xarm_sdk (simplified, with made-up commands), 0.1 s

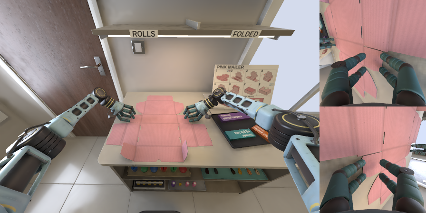R 602 -179 29, 0 67 -74, 0 74 67, 30, tips 19 -23 131, 19 23 131, -19 23 131, -19 -24 131. L 603 182 29, 0 -67 -74, 0 74 -67, 30, tips 19 23 131, 19 -23 131, -19 -23 131, -19 23 131. Base. Head 0 41. Camera 139 0 525, 75 0 -66, 0 -100 0
right.set_servo_cartesian([602.5, -179.4, 29.4, 138.1, 0.0, 179.8])
right.set_gripper_position(229)
right.move_thumb(18.5, -23.4, 131.3)
right.move_index(18.6, 22.8, 131.2)
right.move_middle(-18.6, 22.8, 131.2)
right.move_ring(-18.6, -23.7, 131.2)
left.set_servo_cartesian([603.0, 182.4, 28.8, -138.1, 0.0, 179.7])
left.set_gripper_position(230)
left.move_thumb(18.6, 23.5, 131.0)
left.move_index(18.6, -23.0, 131.2)
left.move_middle(-18.6, -23.0, 131.2)
left.move_ring(-18.6, 23.2, 131.1)
base.move(0.0, 0.0, 0.0)
head.move(0.0, 41.3)

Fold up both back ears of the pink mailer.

right.set_servo_cartesian([602.6, -173.2, 49.2, 138.0, 0.0, 179.8])
right.set_gripper_position(232)
right.move_index(18.6, 23.2, 131.3)
right.move_middle(-18.6, 23.2, 131.3)
right.move_ring(-18.6, -23.5, 131.4)
left.set_servo_cartesian([603.1, 176.1, 49.2, -138.0, 0.0, 179.6])
left.set_gripper_position(232)
left.move_thumb(18.6, 23.4, 131.6)
left.move_index(18.6, -23.4, 131.4)
left.move_middle(-18.6, -23.4, 131.4)
left.move_ring(-18.6, 22.9, 131.6)
base.move(0.0, 0.1, 0.0)
head.move(0.2, 41.3)
